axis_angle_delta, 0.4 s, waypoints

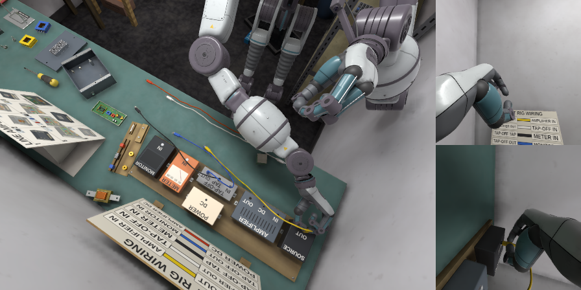R 845 300 886, 90 -1 -44, 2 100 3, 0, tips 23 45 133, 27 70 136, 9 56 78. L 688 70 1310, 68 -51 -52, -69 -21 -70, 5, tips 24 -40 133, 27 -77 135, 8 -54 93. Base. Camera 908 -16 1650, -32 -9 -94, -33 94 3

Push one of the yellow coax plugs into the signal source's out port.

right position: -0.1 0.0 -1.0; rotation: 0.46 0.89 0.00 0.1; thumb: 0.4 1.4 -0.7; index: 0.3 -1.4 -0.8; middle: 0.0 -0.1 0.0
left position: 0.0 0.0 0.0; gripper: 0.5; thumb: 0.0 0.1 0.0; index: 0.0 0.0 0.0; middle: 0.1 0.0 0.0
